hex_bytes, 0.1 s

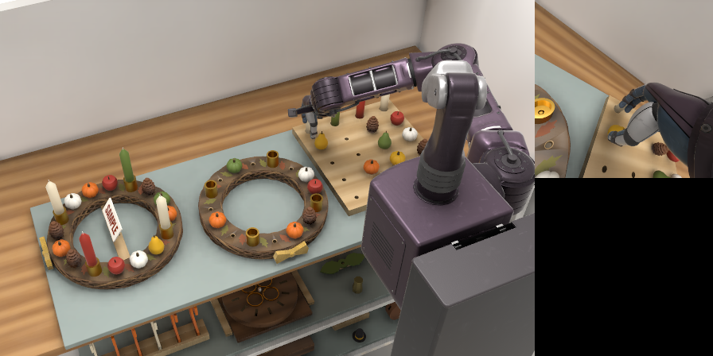R 91 1101 1231, 0 100 1, -17 -1 99, 43, tips 13 12 105, 20 67 106, 5 68 106, -8 34 56, -18 33 50. Base. Camera 2074, -1 72 69, 100 1 0

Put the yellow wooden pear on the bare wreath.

7A381D8B980080985D767800800800800800800800800800800800800800800800800800800
